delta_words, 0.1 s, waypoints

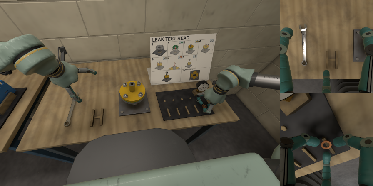R 378 551 333, 0 100 0, 62 0 -79, 32, tips 0 -24 133, 21 12 133, -21 12 133. L -277 357 342, -7 88 47, 80 -23 55, 142, tips 0 82 147, 71 -41 147, -71 -41 147. Base. Head -8 52. Camera 1387, 0 79 62, 100 0 0

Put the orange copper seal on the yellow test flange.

R right 0 tipaway 0 open 1t500500500i500501499m500500500 L right 0 tipaway 0 close 1t500500500i500500500m501500500 B500500500 E504498
